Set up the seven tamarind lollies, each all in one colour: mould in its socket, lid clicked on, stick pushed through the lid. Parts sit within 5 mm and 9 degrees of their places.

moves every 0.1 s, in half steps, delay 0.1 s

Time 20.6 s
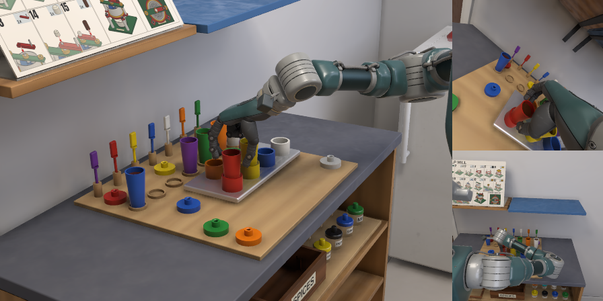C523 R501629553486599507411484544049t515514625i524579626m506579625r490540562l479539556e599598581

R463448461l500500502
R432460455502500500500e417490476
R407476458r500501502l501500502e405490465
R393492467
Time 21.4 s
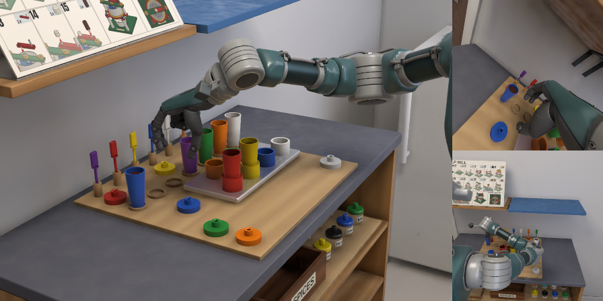C523 R472620542486599507412484544050t515514625i524579626m506579625r490540566l479539559e570595569

R420520493
R447514497502500502500
R476508499
hold
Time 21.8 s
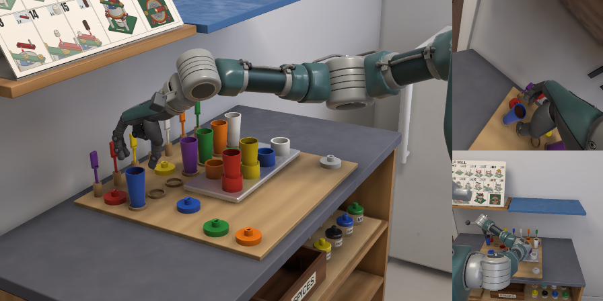C523 R454624540485599507412484544050t515514625i524579626m506579625r490540566l479539559e559594559

hold
hold
hold
R500518498e502502500
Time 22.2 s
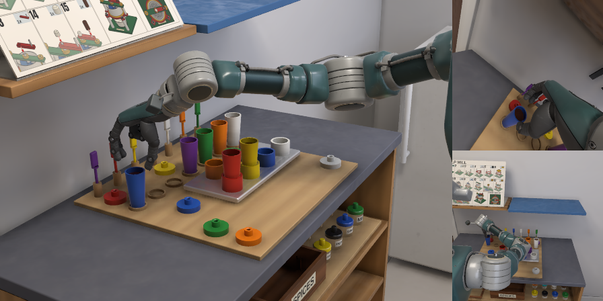C523 R454624541485598508412483544050t515514625i524579626m506579625r490540566l479539559e559594558

R502536500
R502544502
R502534500t500503500i500497500m500497500
R500518498t500509500i500491500m500491500
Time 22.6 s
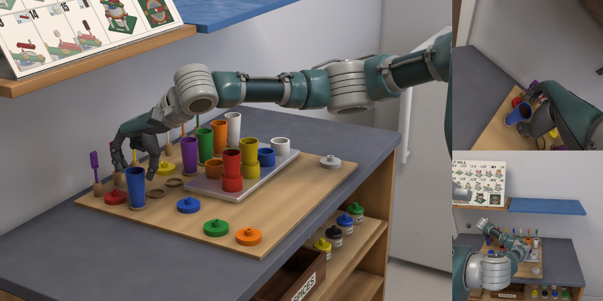C523 R454632541485599508412483544049t515515625i524578626m506579625r490540566l479539559e560597558

R501508496t500512500i500487500m500488500
R501502496t500512500i500489500m500488500
Rt500500499i500499500m500498500
Rt501506499i499498499m500498499
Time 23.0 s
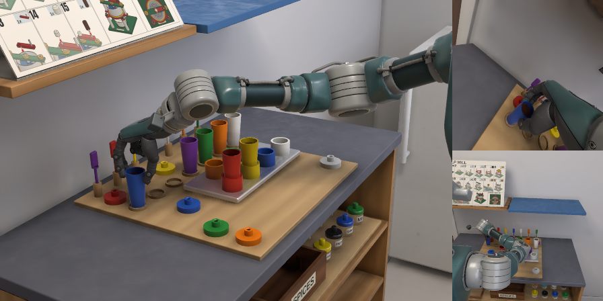C523 R454632541484598508412483544033t514521625i525569626m507570626r490540566l479539559e560597558

Rt502512497i499495498m500497497r500500497l500500498
Rt502516496i499492498m499494497
Rr500500497l501500497
Rt501515497i498491498m500492498r500500497l501501497
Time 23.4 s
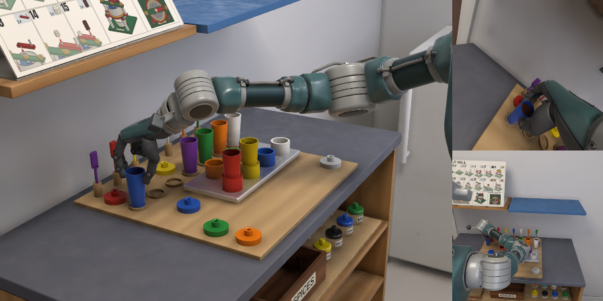C523 R454633541485599508412483544032t515523624i524570625m506570625r490540563l479539558e560597558

R502492498r500500497
R506478501r500500497l500500498
R517462508i499492498m500493498r500500497l500500498
R529452516
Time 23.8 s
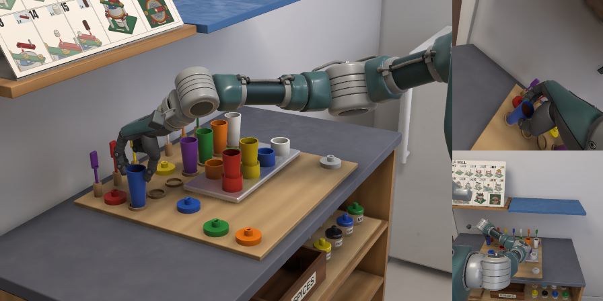C523 R455629542485598508412483544032t515522624i524569625m506569625r490540560l479540554e561596559

R545446528m500494498r500501497l500501498
R560438537e544478552
R570432546e553474558
R577432549r500501499l500501499e559474560
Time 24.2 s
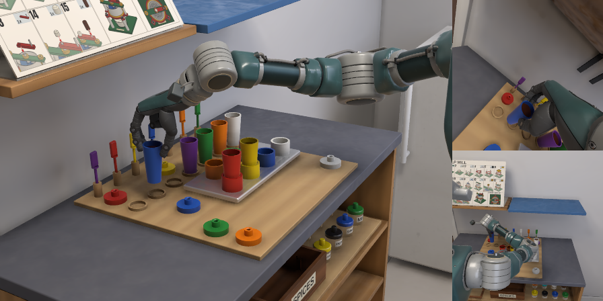C523 R464619548484598508412482544032t515522624i524569625m506569625r490541557l479541552e566594566

R579438552e564478555
R580442556e569478551
R582448558r499501499e575478549
R587460562e584480547
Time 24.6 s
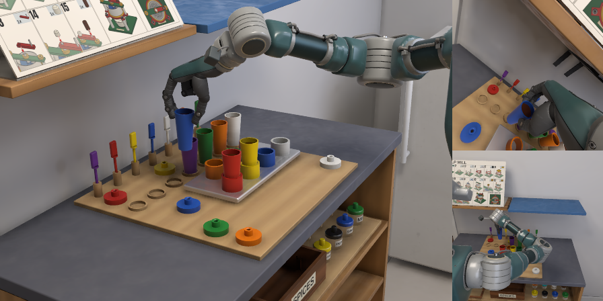C523 R482606561484598508412482544032t515522624i524569625m506569625r490542556l478542551e583588580

R589472562e593482542
R591490562
R592512558
R590532556
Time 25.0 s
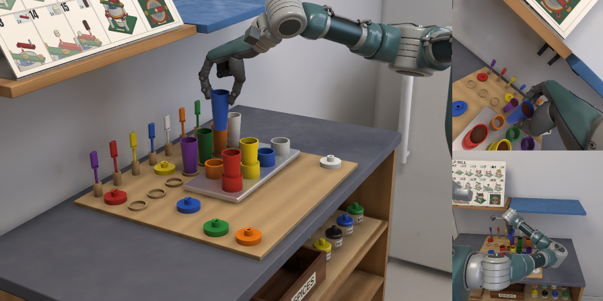C523 R500604574484598508412483544032t515522624i524569625m506569625r490542556l478542551e603585587

R586550549498500500500
R580562539
R566564528
R547554518
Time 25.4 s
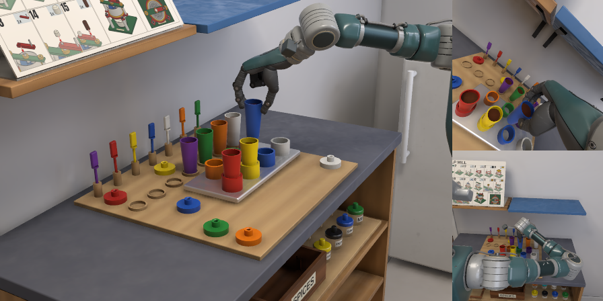C523 R515614582485599507412483544032t515522624i524569625m506569625r490542556l478542551e620585589

R529536510500500498500
hold
hold
R501498496
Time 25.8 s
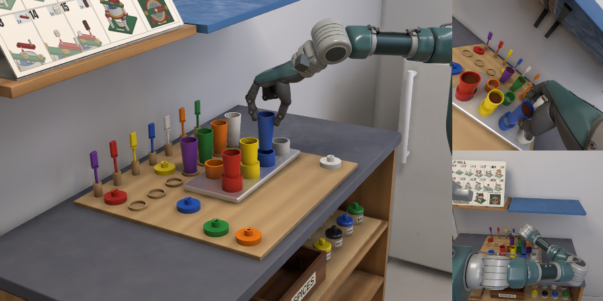C523 R520620584485599507411484544032t515522624i524569625m506569625r490542556l478542551e629584588

hold
hold
R500498498
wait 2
R498504498
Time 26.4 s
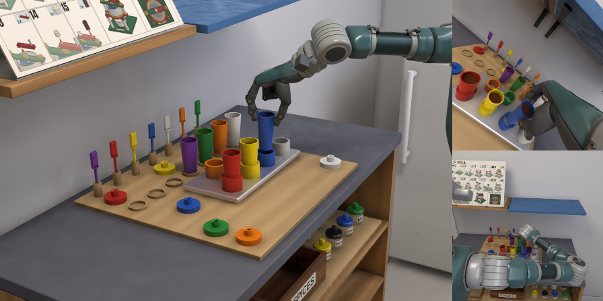C523 R520620584485599507412484544032t515522624i524569625m506569625r490542556l478542551e629584588

R498512498498500498500
R498526498
R498536498
R500538498
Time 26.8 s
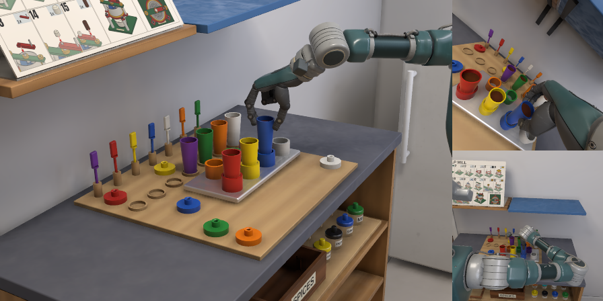C523 R520624584487599506411485544032t515522624i524569625m506569625r490542556l478542551e629585588

R501530496t502512498i499494499m500496499r500501500
R501516496t501504500i500498500m500498500e504498501
R501508496t500499500i500501500m500501500r500499500
Rt500499500i500501500m500501500r500499500
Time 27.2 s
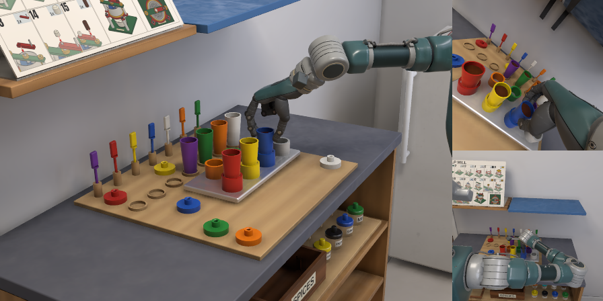C523 R520629584486599506411485544033t515521625i524569626m507570625r490543556l478542551e629587588

Rt500498500i500502500m500502500
Rt500498500i500502500m500502500
Rt500495500i500506500m500506500r500500501l500499501
Rt500494500i500508500m500508500r500499502l500498504
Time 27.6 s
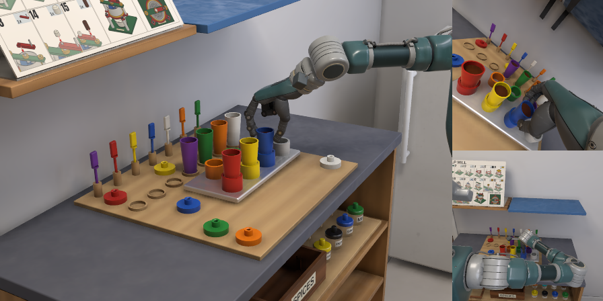C523 R520629584486599506411485544040t515518625i524573626m507573625r490542556l478541552e629586588

Rr500499506l500499503
Rt500498500r500499504l501498503
R502492500r500500503l501499504
R510474512r500500502l501499504
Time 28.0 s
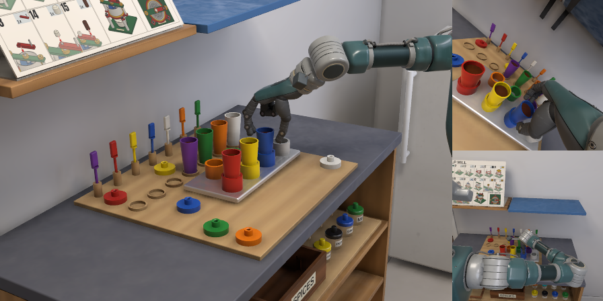C523 R520629584487599506411485544050t515514625i524579626m507579625r490540561l478539555e629586588

R512458529502500502500r500500502l500501503
R499454555r500500502l500500502
R478466575502500502500r500500502
R454484590r500500502
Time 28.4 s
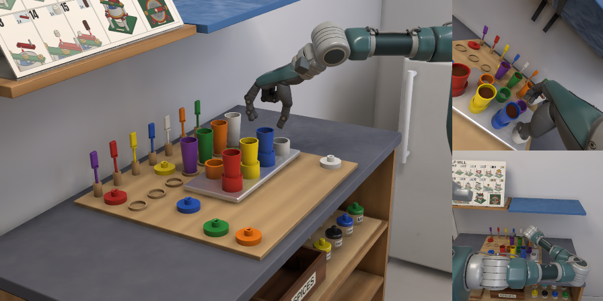C523 R520622592485599507412484544050t515514625i524579626m507580625r490540564l478539559e631583589

R442498592r500500502
R436508591
R439512583
R451514565
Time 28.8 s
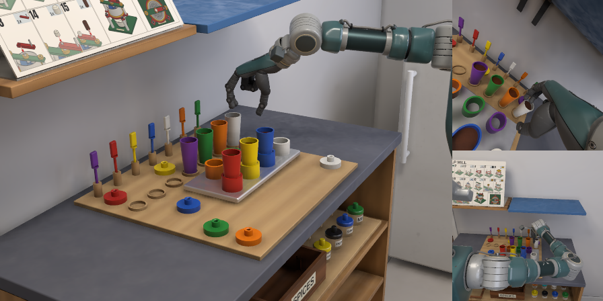C523 R507623614485599506412484544050t515514625i524579626m507580625r490540566l478539559e617586589

R468512544
R485506521
hold
hold
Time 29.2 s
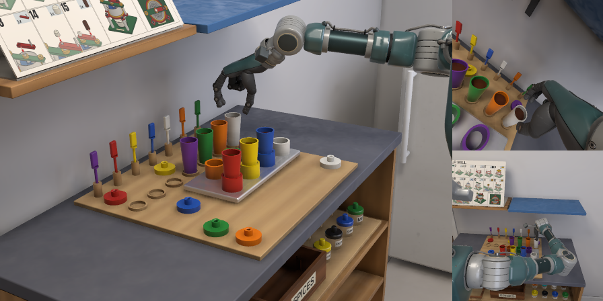C523 R502624620485599507412483544050t515514625i524579626m507580625r490540566l478539559e611587588

R501498496502500500500
hold
hold
R500518498
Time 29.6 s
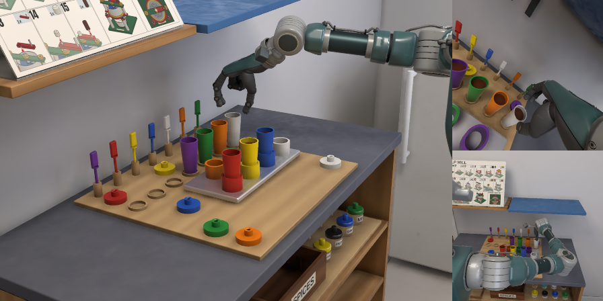C523 R502624620485599508412483544050t515514625i524579626m507580625r490540566l478539559e611587588

R500534498
R500540498
R500532498t500503500i499497500m500497500
R498518498502500502500t500509500i499491500m500491500
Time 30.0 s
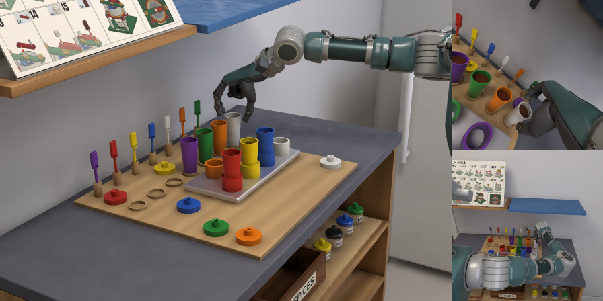C523 R502631620485599508412483544050t515514625i524579626m507579625r490540566l478539559e611590587

R501508496t500512500i500487500m500488500
R501502496t500512500i500488500m500488500
Rt501503499i500499499m500499499
Rt501509498i499499499m500498498r500500498l501501498
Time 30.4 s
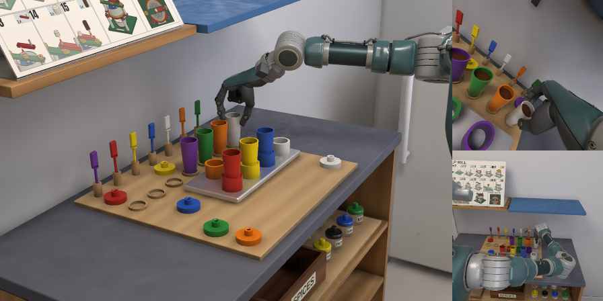C523 R502632620484598508412482543034t514521625i524569626m507570626r490540566l478539559e611590587

Rt502515496i499496498m499496497r500500497
Ri499494499m499494498l501501497
Rt501514497i499492498m500491498r500500497
Rr500500497l500500498
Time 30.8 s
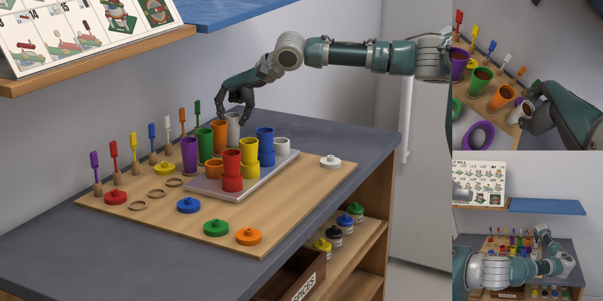C523 R502633620484598508412482544032t515524624i524571625m506571625r490540563l479540557e611590587

R502490498m500492498l500500498e499490504
R503478497r500500497l500500498
R508462493500500500500
R514452484r500501497l500501498
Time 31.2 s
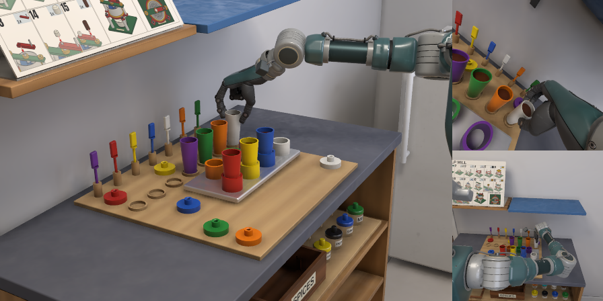C523 R502629620484598508412482543032t515523624i524570625m506571625r490540559l479540554e612588588

R527444477498500498500
R544440464
R561448452t500514497r500501498l500501498
R574462442
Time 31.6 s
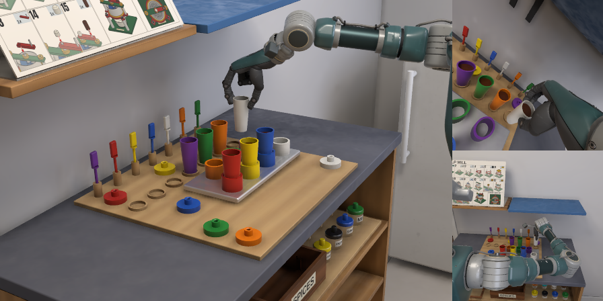C523 R508619615485599507412483544032t515523624i524570625m506571625r490541558l478541553e617585589

R578480439
R577498439i499493499r499501499
R567512447498500498500
R550518459
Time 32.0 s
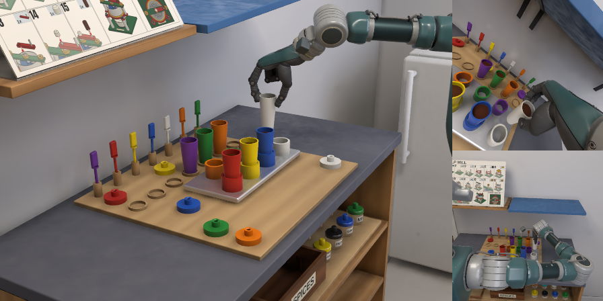C523 R526617602485599507412484544032t514523624i524570625m506571625r490542556l478542551e637578589

R530516474
hold
hold
hold
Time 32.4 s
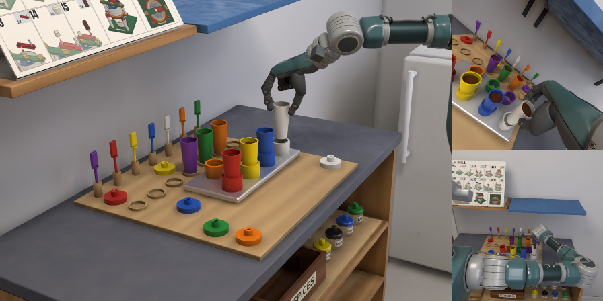C523 R529620599486599507412484544032t514523624i524570625m506571625r490542556l478542551e641576588

hold
hold
R499506496
R499516496500500502500
R499530496
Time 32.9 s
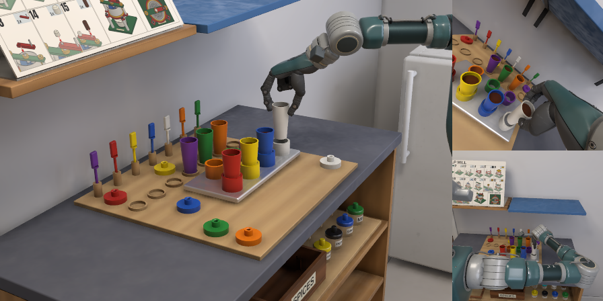C523 R529620599486599507411484544032t514523624i524570625m506571625r490542556l478542551e640576588

R500536498
R501536496
R501528496t501511498i499495499m500494499
R501518496502500500500t500504500i500498500m500498500
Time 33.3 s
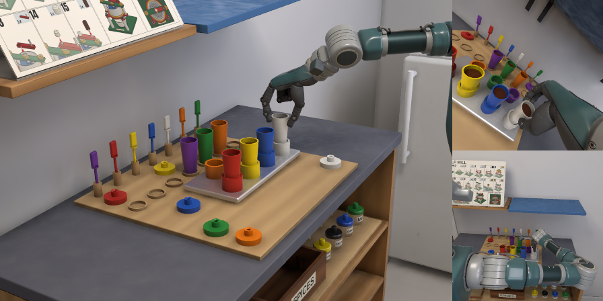C523 R529628599485599506412484544032t514523624i524570625m506571625r490542556l478542551e640579588

Rt500499500i500501500m500501500
R501502496t500499500i500501500
Rt500499500i500502500m500502500
Rt500498500i500503500m500503500
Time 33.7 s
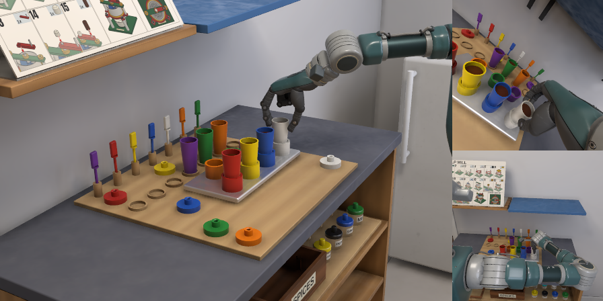C523 R529629599485599507412483544036t514521625i524571626m506572626r490542556l478542551e640579588

Rt500494500i500506500m500506500r500499501l500499501
Rt501493500i500507500m500507500r501497503l500500503
Rm500504500r500498506l500499503
Rr500499505l501498506
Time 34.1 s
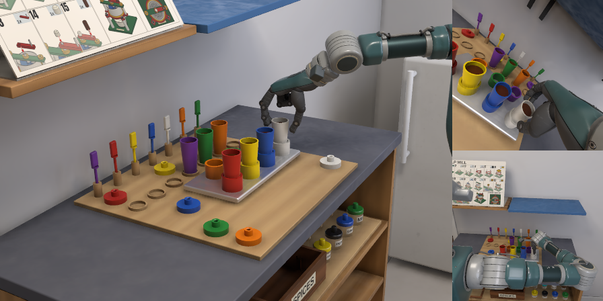C523 R529629599485599507412483544048t514515625i524578626m506579626r490540558l478541553e640579588

R501492496
R502472492r500500502l500500503
R497454487r500500502l500500502e499482504
R486446481r500500502
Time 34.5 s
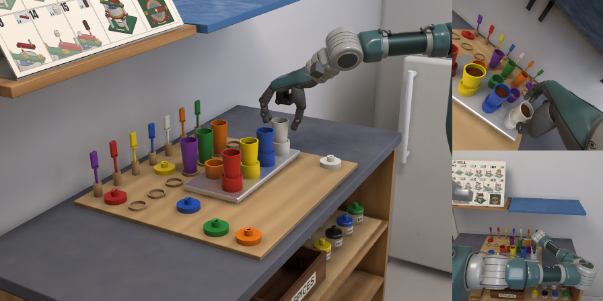C523 R529625598485599507412483544050t515514625i524579626m506579626r490540563l478540558e640577588

R467452481t500501500r500500502
R439468491r500500502l501500501
R415486506
R403502522
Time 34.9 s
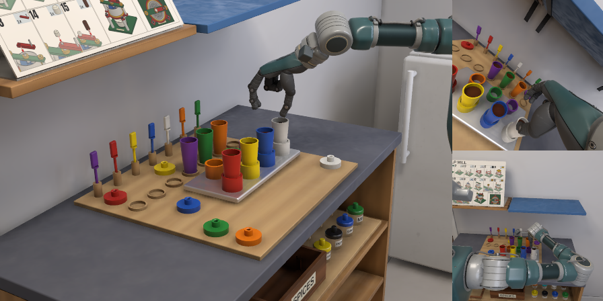C523 R518618597485599507412484544050t515514625i524579626m506579626r490540565l479539559e629582589

R406512529
R413520535r500500501
R421522534
R438522530
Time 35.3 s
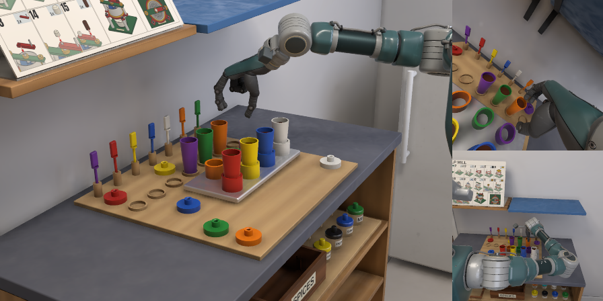C523 R501621603485599507411484544050t515514625i524579626m506579626r490540566l479539560e614587588

R459516520
R481508510
hold
hold
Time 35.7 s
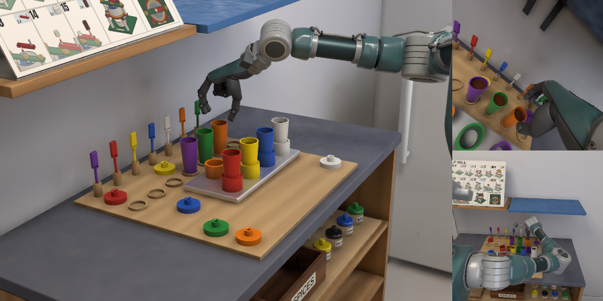C523 R494624607485599507412484544050t515514625i524579626m506579626r490540566l479539560e605589586

hold
hold
R503518497
R503536497
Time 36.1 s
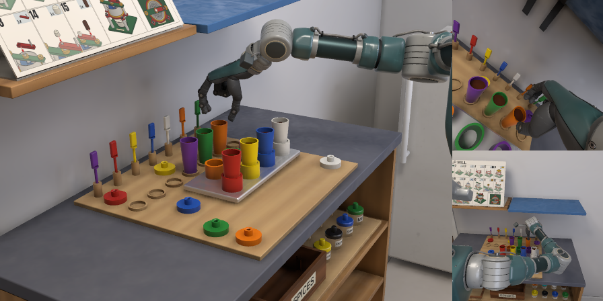C523 R494624607485599507412483544050t515514625i524579626m506579626r490540566l479539560e605589586

R503542497502500500500e505512497
R500532498t500503500i500497500m500497500e503510497
R502520498t500509500i500491500m500491500e500504498
R501510496t500512500i500488500m500487500
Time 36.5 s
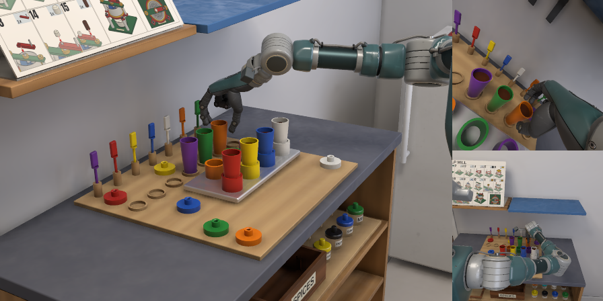C523 R494632607484598508412483544044t515517625i524576626m506576626r490540566l479539560e605592585

Rt500512500i500488500m500488500
Rt500504499i500498499m500499499r500500499
Rt501509498i499498499m500498498r500501498l500500498
Rt502515496i499496498m500496497r500500497
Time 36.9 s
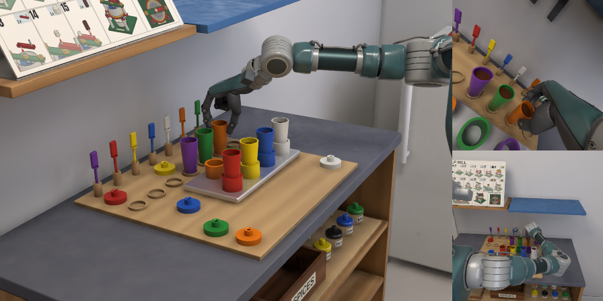C523 R494633607485598508412483544034t515522625i524571625m506571626r490540565l479539559e605592585

Ri499494498r500500497l501500497
Rt501515496i499491498m500491497r500500497
Rm500491498r500500497l501501498
Rr500500497l500500498
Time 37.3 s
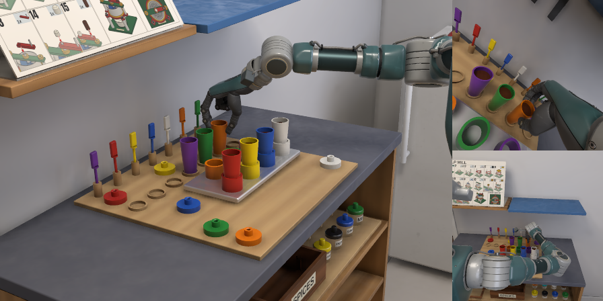C523 R494633607485598508412483544032t515524624i524570625m506570625r490540562l479539556e605592585

Rm500493498r500500497l500500498
R500496498
Rr500501497l500501498
hold
hold
